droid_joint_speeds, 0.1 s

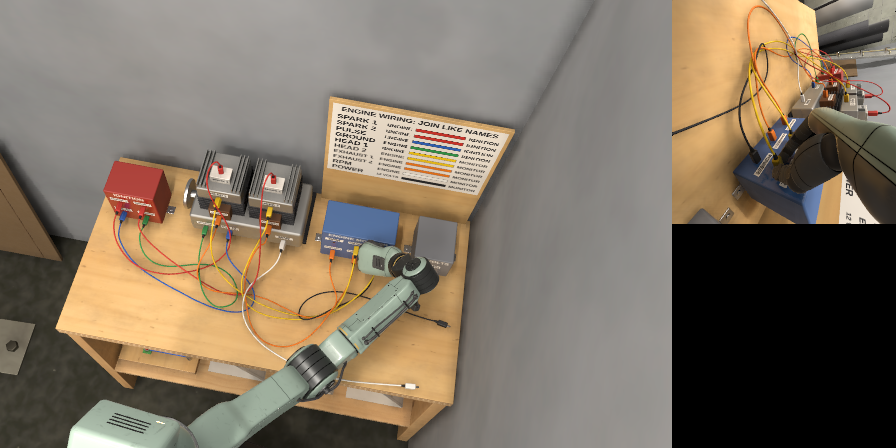R joints 31 51 49 44 -93 -142, 779 -239 106, 65 -3 -76, -16 97 -17, 0, tips 21 44 148, 21 71 150, 8 54 76, -13 52 67. Torso joints 588. Base. Camera 35 -247 1746, 43 8 -90, 30 -95 6

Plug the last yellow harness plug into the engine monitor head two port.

[0.00, 0.00, 0.01, 0.00, 0.00, 0.00, 1.00, -0.005, -0.036, 0.010, -0.005, 0.036, 0.010, 0.000, 0.000, 0.000, 0.000, 0.000, 0.000, 0.000, 0.000, 0.000, 0.00]
